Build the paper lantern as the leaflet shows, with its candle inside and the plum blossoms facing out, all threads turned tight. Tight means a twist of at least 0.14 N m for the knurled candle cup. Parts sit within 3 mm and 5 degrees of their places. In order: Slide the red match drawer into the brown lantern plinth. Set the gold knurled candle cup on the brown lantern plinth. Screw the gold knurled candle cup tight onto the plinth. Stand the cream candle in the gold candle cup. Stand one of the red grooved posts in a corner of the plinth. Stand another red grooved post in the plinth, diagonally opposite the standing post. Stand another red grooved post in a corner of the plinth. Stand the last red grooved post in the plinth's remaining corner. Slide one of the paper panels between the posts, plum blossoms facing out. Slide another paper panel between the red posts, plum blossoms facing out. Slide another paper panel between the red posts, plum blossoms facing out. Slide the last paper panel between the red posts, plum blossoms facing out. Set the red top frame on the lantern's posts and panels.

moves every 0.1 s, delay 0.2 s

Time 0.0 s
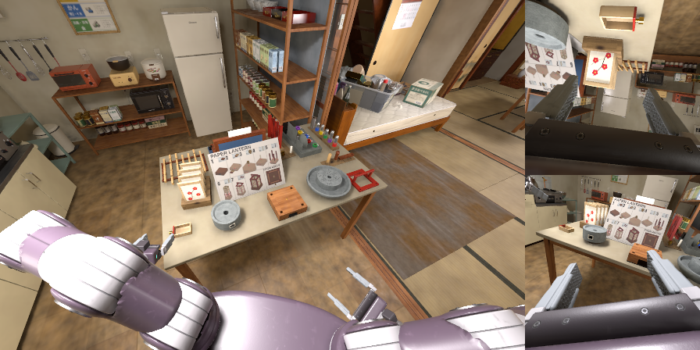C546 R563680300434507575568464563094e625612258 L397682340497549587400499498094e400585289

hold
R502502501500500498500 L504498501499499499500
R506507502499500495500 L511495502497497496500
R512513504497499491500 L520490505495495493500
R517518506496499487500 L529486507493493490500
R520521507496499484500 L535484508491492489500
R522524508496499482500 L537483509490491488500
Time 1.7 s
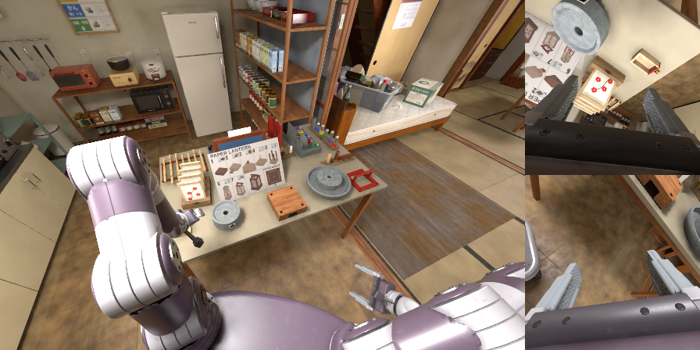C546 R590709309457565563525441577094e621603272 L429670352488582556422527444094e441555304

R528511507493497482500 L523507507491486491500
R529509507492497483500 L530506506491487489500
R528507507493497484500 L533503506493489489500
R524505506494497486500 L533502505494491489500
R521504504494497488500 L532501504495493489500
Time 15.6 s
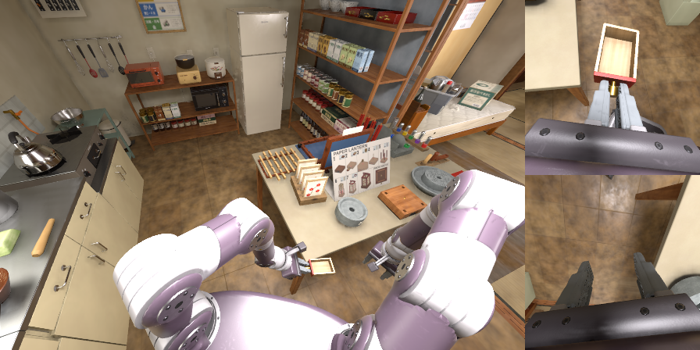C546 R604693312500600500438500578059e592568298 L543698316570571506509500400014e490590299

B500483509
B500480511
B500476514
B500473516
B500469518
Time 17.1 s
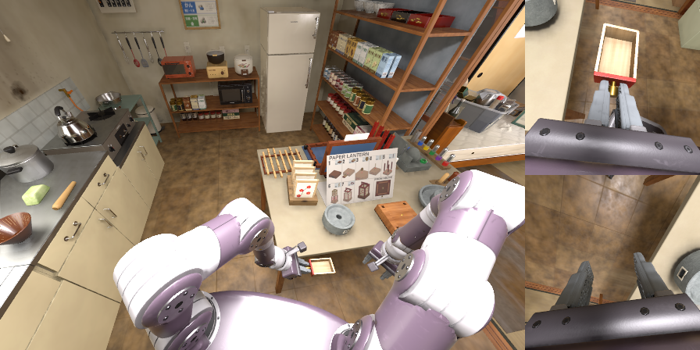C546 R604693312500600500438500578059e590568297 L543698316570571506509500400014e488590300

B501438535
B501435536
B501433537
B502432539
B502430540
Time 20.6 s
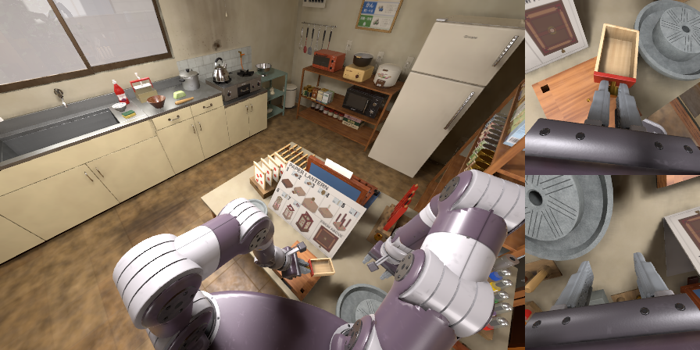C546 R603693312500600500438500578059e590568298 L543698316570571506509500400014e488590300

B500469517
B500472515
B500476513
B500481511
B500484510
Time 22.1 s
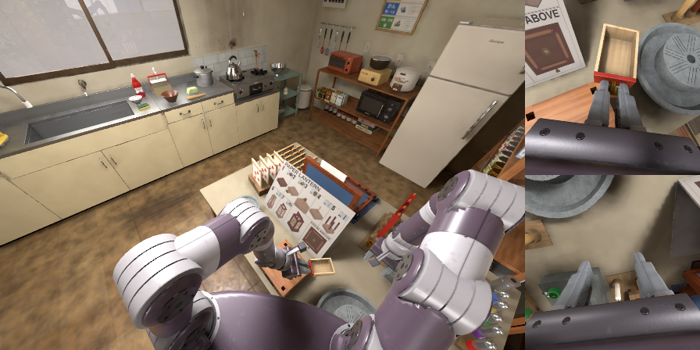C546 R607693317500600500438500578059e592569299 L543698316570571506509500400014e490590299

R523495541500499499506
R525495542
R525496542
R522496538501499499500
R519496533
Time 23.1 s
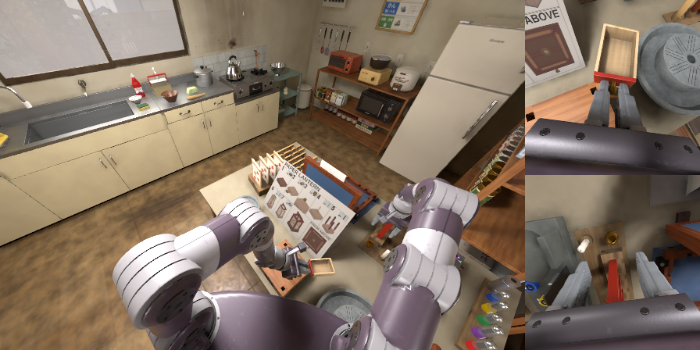C546 R628691351500600499435501576065e596587309 L543698316570571506509500400014e490590299

hold
R499501499500500500494
R499508499
R499517499500500500491
R500527498
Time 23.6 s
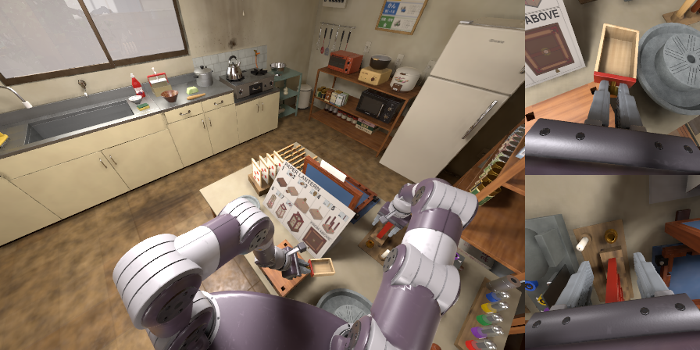C546 R628692352500600499435501576059e596588310 L543698316570571506509500400014e490590299

R500535498500499500500
R499538498
R499540497
R499538497
R499533498
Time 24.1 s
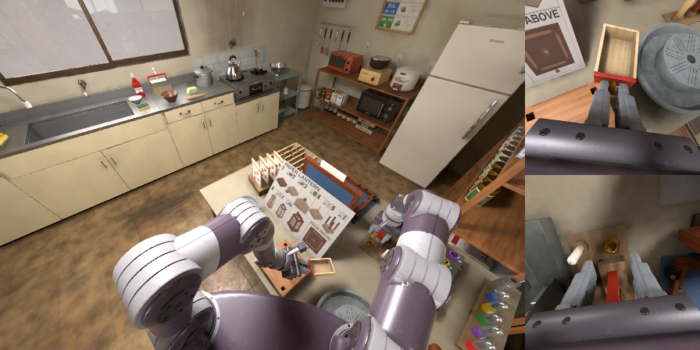C546 R628709351500600499435501576050e598599312 L543698316570571506509500400014e490590299

R499525499
R499518500
R499509500
hold
R499499499
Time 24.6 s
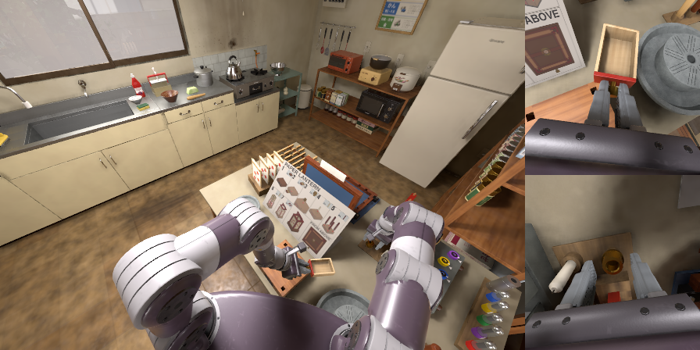C546 R628723351500600499435501576050e600614314 L543698316570571506509500400014e490590299

hold
R499499499
R499502499500499500500
R499505499500499500460
R499503499500500500460
R499500499500500500460
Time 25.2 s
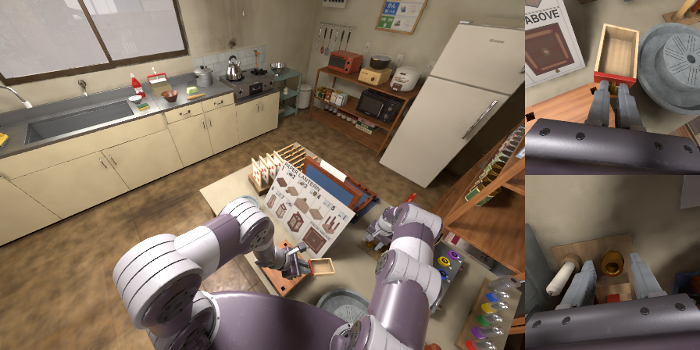C546 R628725350500600499434501575050e600615314 L543698316570571506509500400014e490590299

R499499499500500500490
R499499499500500500490
R499499499500500500490
R499497499 L499499500
R499489499 L497500505
R498479498500499500500 L494502510
R494472488500495500500 L491503515500500499500
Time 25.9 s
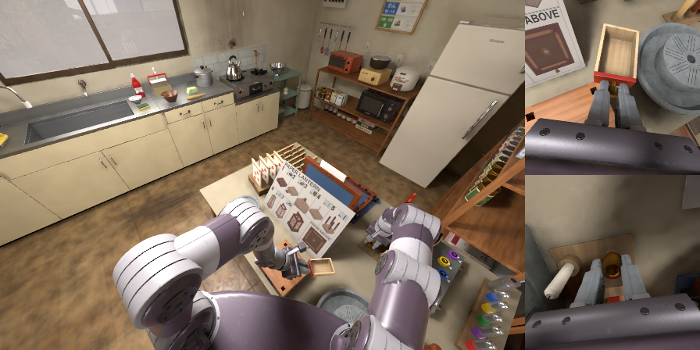C546 R628725350499600499434501575027e600616314 L543698316570571506509500400014e490590299

R488469476500489500500 L490503518
R484469465500485500500 L491503515500500499500
R481471458499482500500 L493502511
R481472455499481500500 L496500506
R481472455499481500500
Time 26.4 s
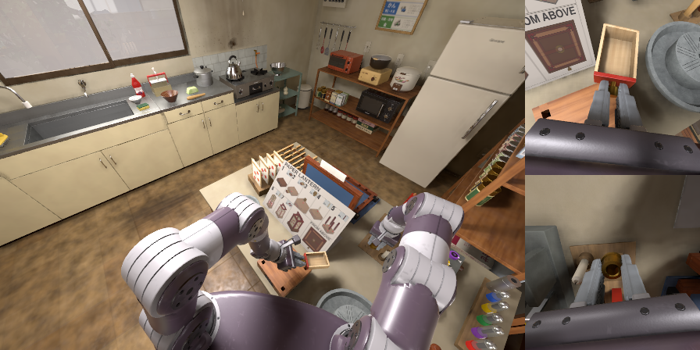C546 R624712342500600500425500566027e599597310 L540700323571570506508499400014e487592305

R480472456499481500500 L499499499
R480472456499481500500
R482474460499482500500
R484477464499484500500
R488483472499488501500
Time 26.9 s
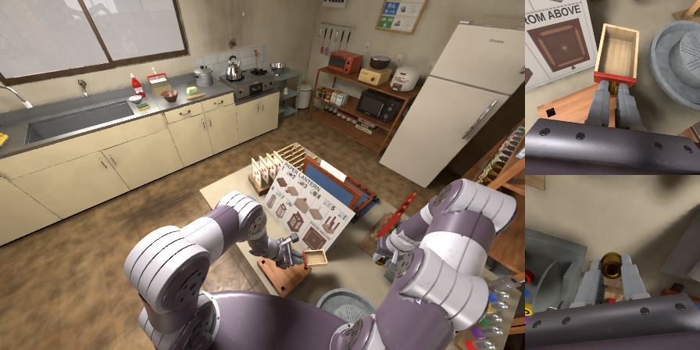C546 R615698319501600500407501536027e596575300 L539700325571570506509500400014e487593307

R491488480499491501500
R495493490
hold
hold
R499499499
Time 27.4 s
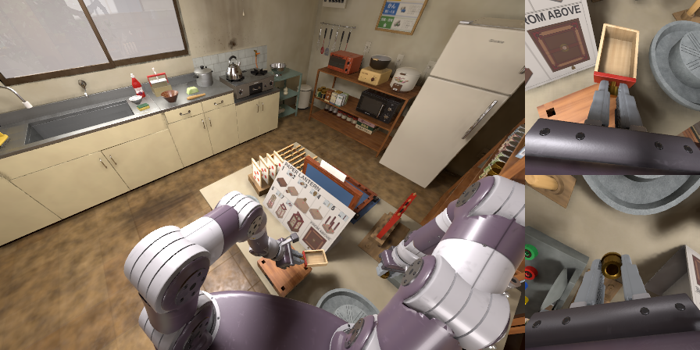C546 R609690307500600500402500517027e594566292 L539700326571570506509500400014e487593307

B500500501
B497501507
B493504520
B487508535
B482511548
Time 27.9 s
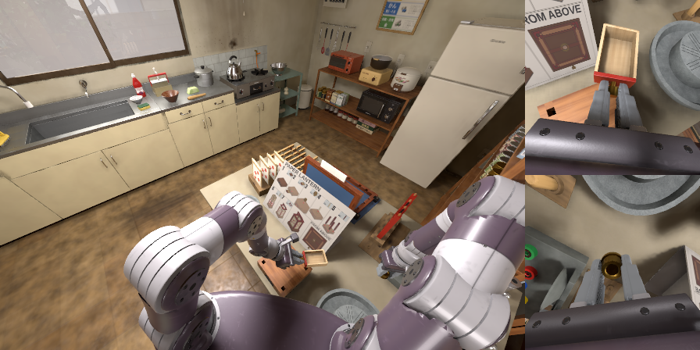C546 R609690307500600499402500517027e594566292 L539700325571570506509500400014e486593306

B478512558
B475514567
B473515572
B472515575
B472515576
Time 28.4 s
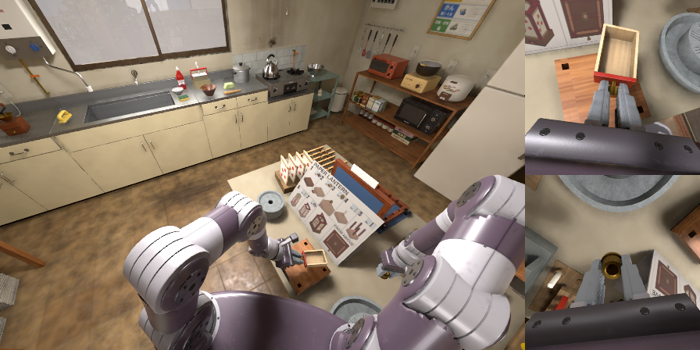C546 R609690307500600499402500517027e594566292 L539700325571570506509500400014e487593306

B473515572
B476514565
B480512556
B484509545
B488506532
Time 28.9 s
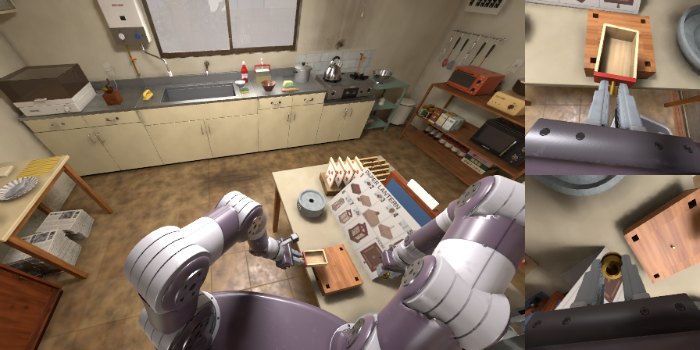C546 R610690307500600499402500517027e595566292 L539700325571570506509500400014e487593307

B493504517
hold
hold
hold
hold
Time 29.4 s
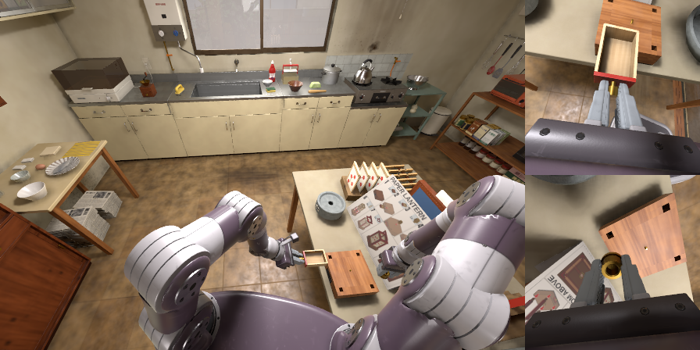C546 R610690307500600500402500517027e594566293 L539700326571570506509500400014e487593307

hold
hold
L499507500
L499517501
L499526502
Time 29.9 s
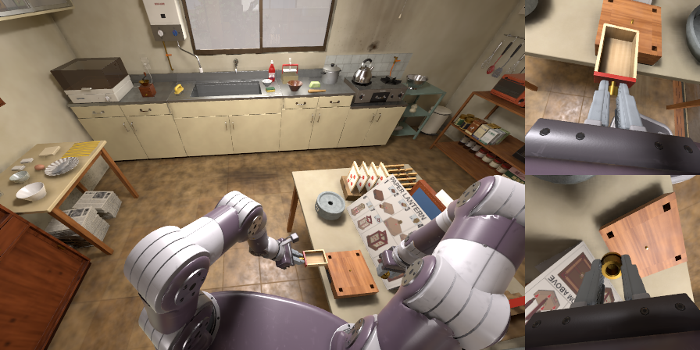C546 R609690307500600499402500517027e594566292 L539700325571570506509500400014e487593307

L498529501
L498525500
L498517500
L498509500
hold
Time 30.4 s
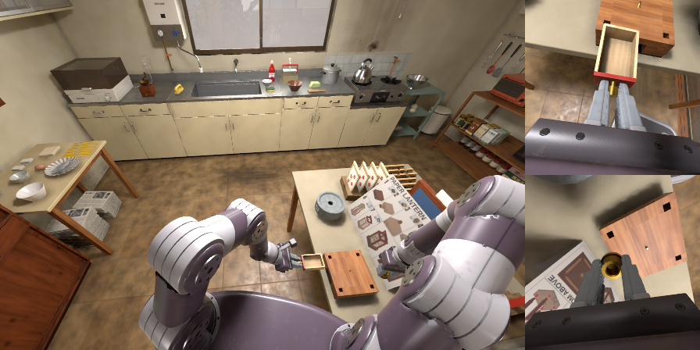C546 R609690307500600499402500517027e594566292 L539713326571570506508499400014e488605310

hold
hold
L500505495
L501511490
L502518484
L503522481
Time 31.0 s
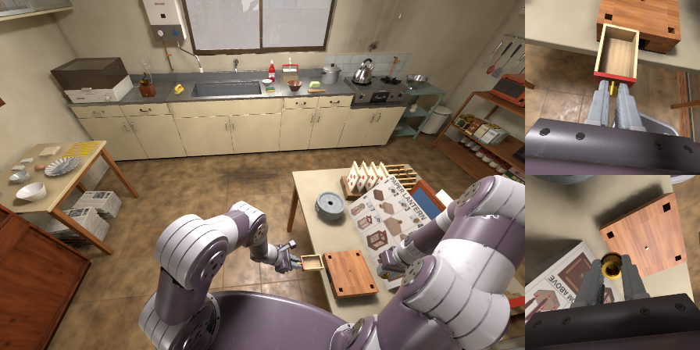C546 R609690307500600499402500517027e594566292 L539716326571570506509500400014e489608310

L506523481
L508519484
L511511490
L512503497
L510499500
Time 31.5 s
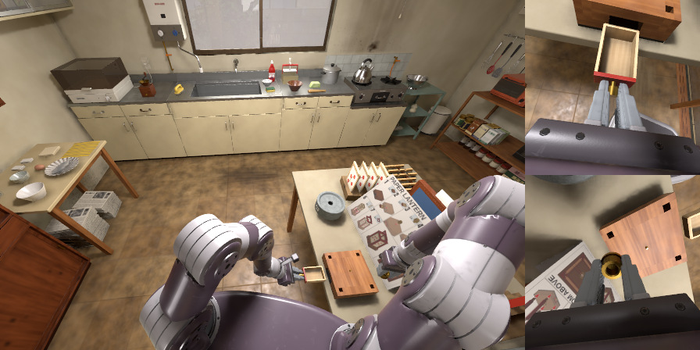C546 R609690307500600499402500517027e594566292 L542727317571570506509500400014e494618306

L508499501
L507499500
L507499500
L505499500
hold
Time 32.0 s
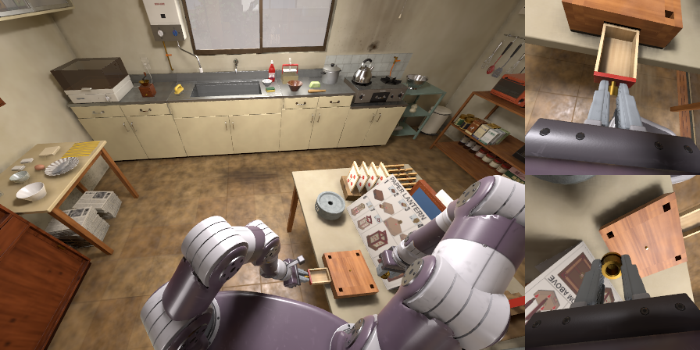C546 R609690307500600499402500517027e594566292 L548728317571570506509500400014e497620304

hold
hold
L508499500
L517499500
L522499501
L524499501
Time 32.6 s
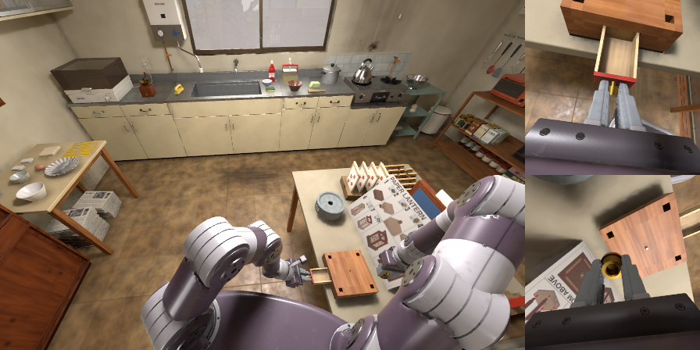C546 R609690307500600499402500517027e594566292 L551728317571570506509500400014e499620304

L525499501
L524498502500500499500
L521498502
L517499501
L513499500
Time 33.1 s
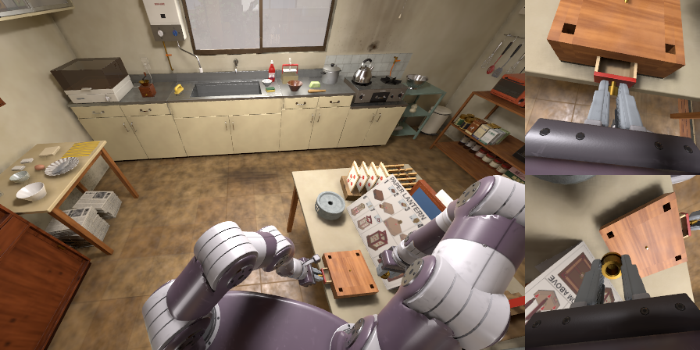C546 R609690307500600499402500517027e594566292 L564728318571570506509499400014e505622302

L509499500
L504498500
L503498500
hold
hold
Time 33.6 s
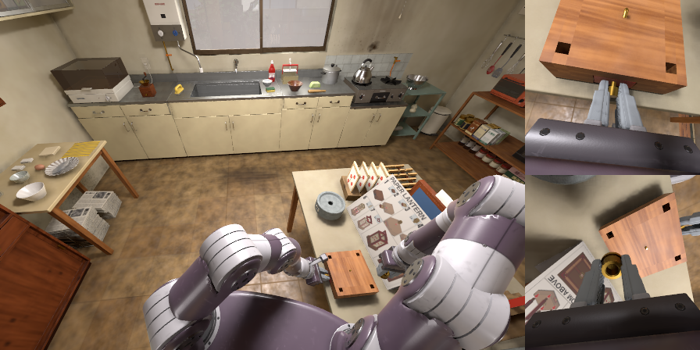C546 R609690307500600499402500517027e594566292 L570728319571570506509499400015e508623301

L503498501501500499515
hold
hold
L501499500500500499500
R496502502500499500500 L498494499
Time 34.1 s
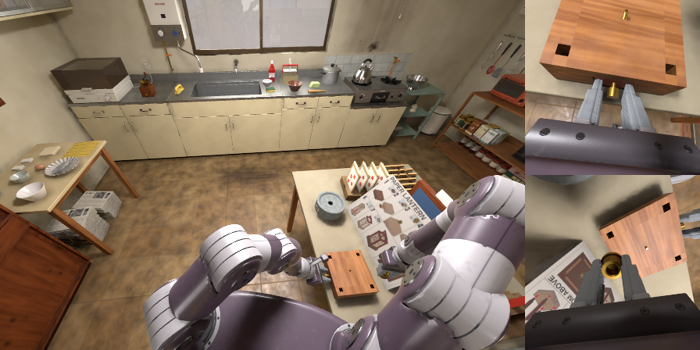C546 R609690307500600499402500517027e594566292 L570728319571570506509500400030e508623301

R490508505500496500500 L493487499
R482515511500492500500 L485480500
R474521516500489500500 L478472502500499499500
R470525518501488500500 L474466508500496499506
R471525518501488500500 L474462515501492498500
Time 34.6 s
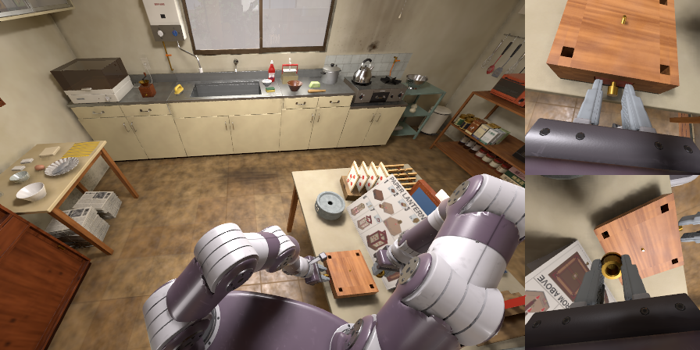C546 R605694310499600499401500512027e592569296 L567724319571570506509500400030e505619301

R475522515501490500500 L475460522501489497517
R481516511500492500500 L475460526501488497500
R488509507500495500500 L476462526501488497504
L478465524501489498500
R498500500 L482472520501491498500
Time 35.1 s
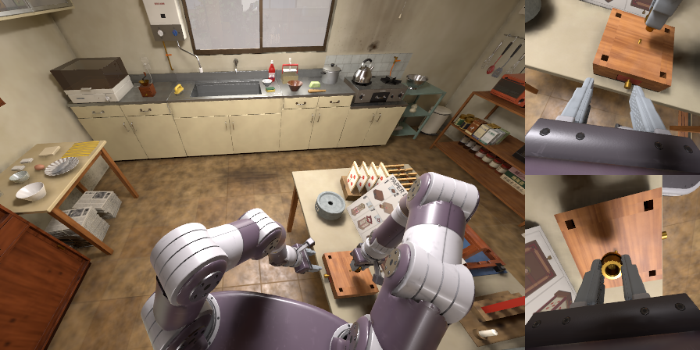C546 R593706317499600499400499492027e587580308 L554704328572567518524500403053e496601301

L486479515501494498500
L491487509500496499500
hold
hold
hold
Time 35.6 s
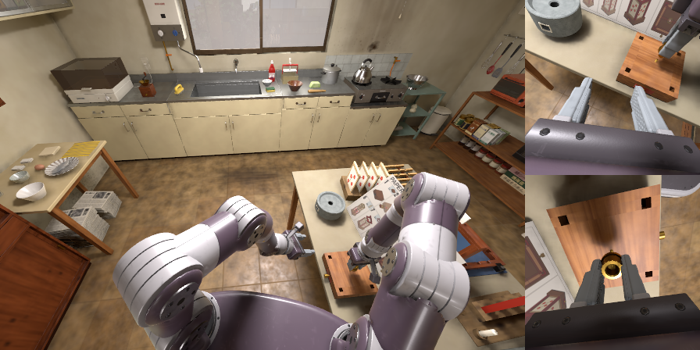C546 R592707319499600499400499491027e586581309 L546691337571564529537500407057e488590301

hold
R500504499
R500510498
R500511499
R499508499
R499506499501500499500
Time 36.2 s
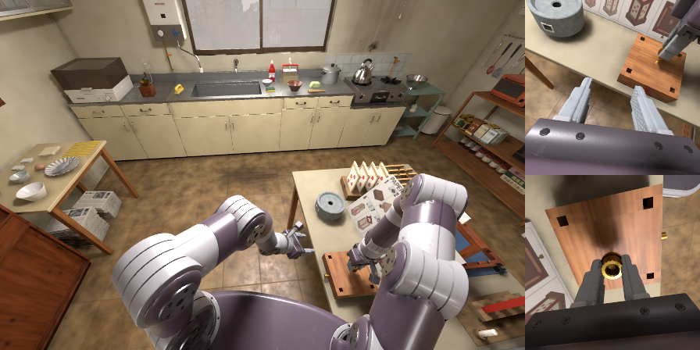C546 R592710318499600499400499491027e587583310 L546691337571564529538500407057e488590301

R499505499
R499505499
R499504499500504500500
R499502499500522500500
R499501499500541500500
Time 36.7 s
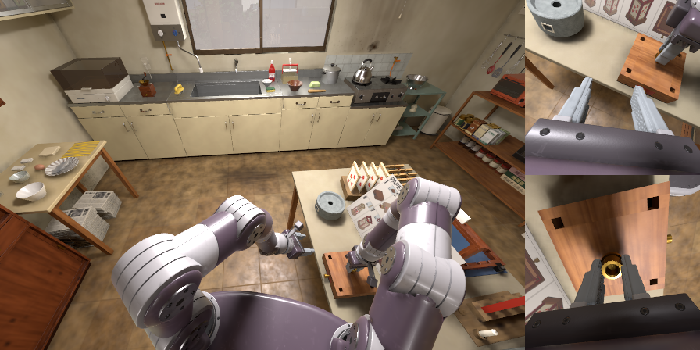C546 R592714318500600500400500491027e588587311 L546691337571564529537500407057e488590301

R499501499500551500500 L499499499
R499500499500553501500
R499500499500554501500
R499500499500553501500
R499500499501553501500
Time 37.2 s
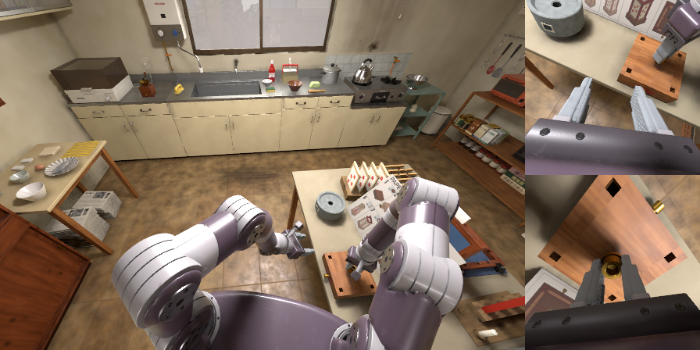C546 R592714318500600499417501556027e588587312 L546691337571564529538500407057e488590301

R499500499501554501500e499502498
R499500499501554501500e500502500
R499500499500553501500
R499500500501553501500e501500501
R499500500501553500500e500501500
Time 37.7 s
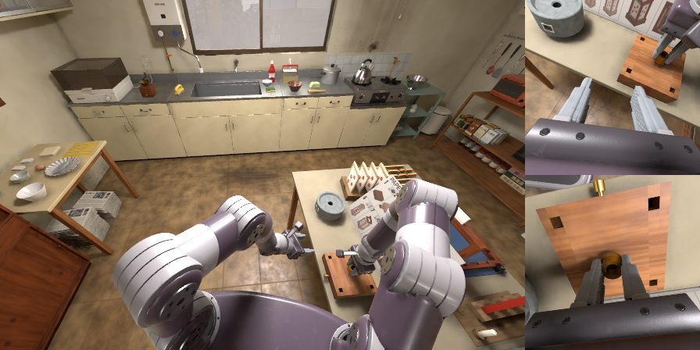C546 R593715318500600499499501600027e588588311 L546692337571564529537500407057e488590301

R499500500501554500500e500501500
R499500500501554500500e500501500
R499500500501554500500e500501499
R499500500501554500500e500500499
R499500500501553500500e500500500
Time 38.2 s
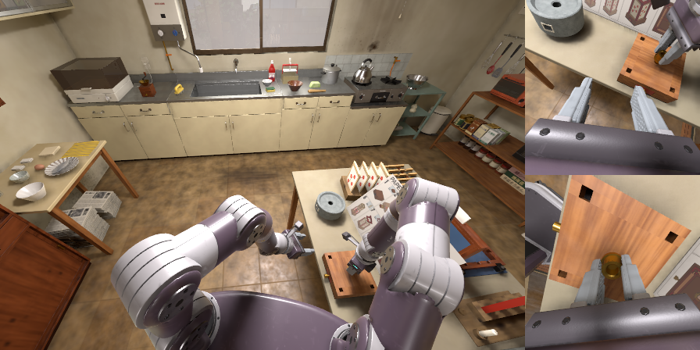C546 R592714318500600499582501558027e588587312 L546691337571564529537500407057e488590301

R499500500501550500500e500500500
R499500500501532500500e484507473
R499500500501513500500
Re486507477
Re486506477
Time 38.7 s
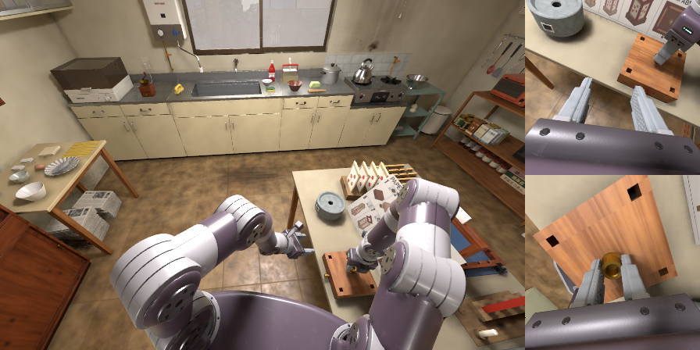C546 R592714318500600500598500478027e587587310 L546691337571564529537500407057e488589301

Re485506476
hold
hold
R499500500500500500513
hold
hold
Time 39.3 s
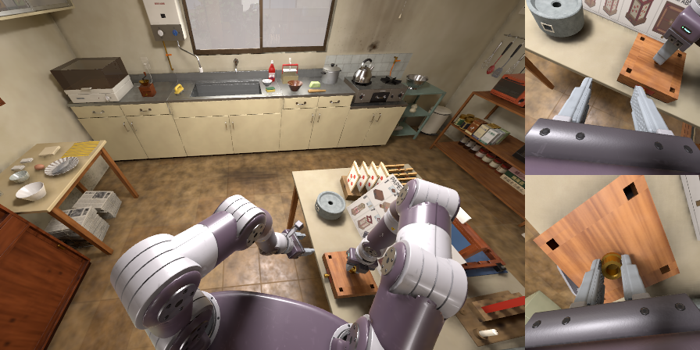C546 R592714319500600500597500474029e588587311 L546691337571564529537500407057e488589301

R499498499
R499498499500496500500
R499499499500477500500
R499500499500457500500
R499499499500447499500
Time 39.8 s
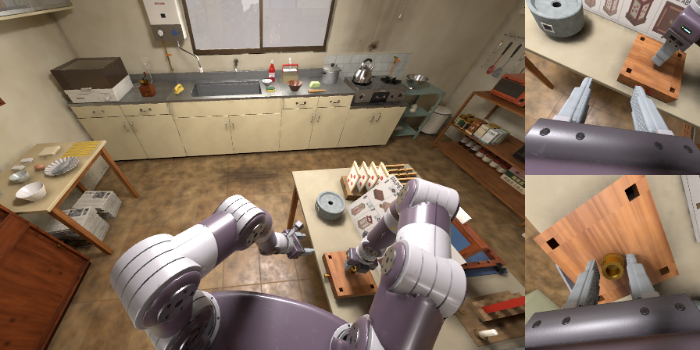C546 R592714319500600500598500480040e588587311 L546691337571564529537500407057e488589301

R499499499499444499500
R499499499499444499500
R499499499500444500500
R499499500500445500500
R499499499499445499500
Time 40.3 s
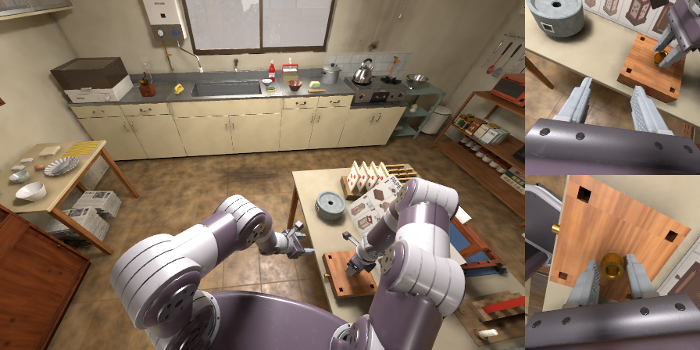C546 R592714319500600499570500571040e588587311 L546691337571564529537500407057e488589301

R499499499499445499500
R499499499500445500500
R499499499500445500500
R499499499500445499500
R499500498499445499500
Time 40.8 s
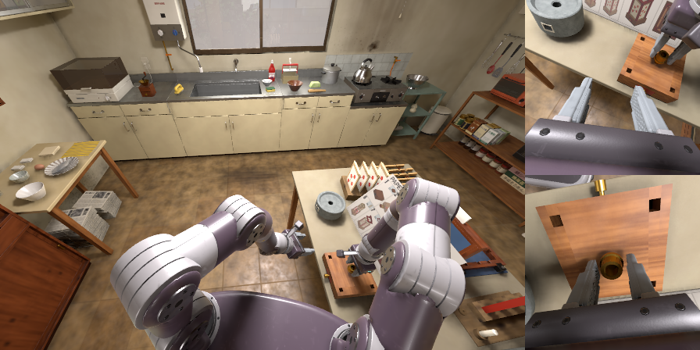C546 R592714319500600500476500597040e588587311 L546691337571564529537500407057e488589301

R499500499499445499500
R499500499499445500500
R498499499500444500500
R499499499500445500500
R499499499500447499500
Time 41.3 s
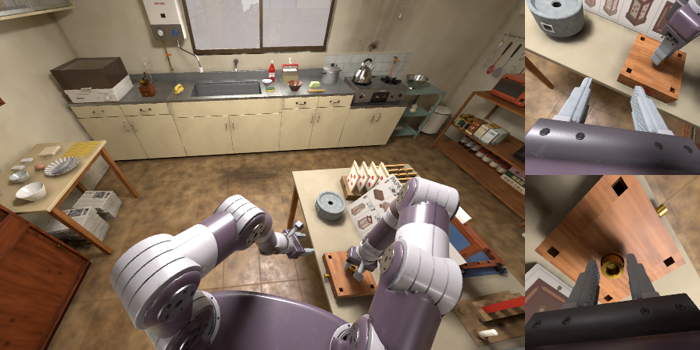C546 R593714319500600499405500530040e588587312 L546691337571564529537500407057e488589301

R499499499500446499500
R499499499500446499500
R499499499499445499500
R499499499499445499500
R499498499500445499500
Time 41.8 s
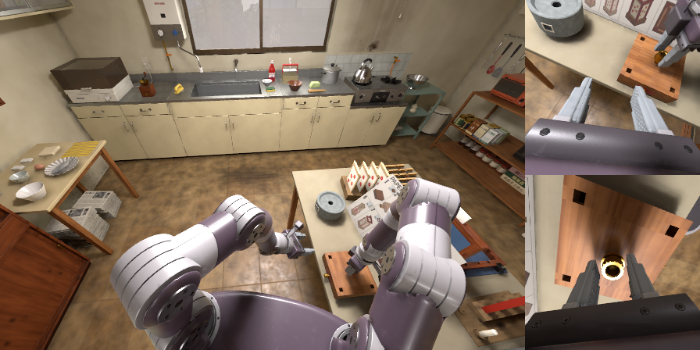C546 R592714318500600500424500436040e588587311 L546691337571564529537500407057e488589301

R499498500500445500500
R499499500500444500500
R499500499500444499500
R499499499500445499500
R499498499500448499500
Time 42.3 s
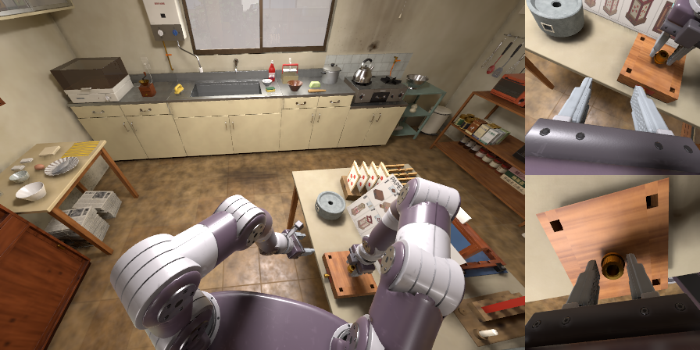C546 R592714318499600500516500401040e588587311 L546691337571564529537500407057e488589301

R499499499500466500500
R499499499500487500500
R499499499500498500500
R499499500500500500460
hold
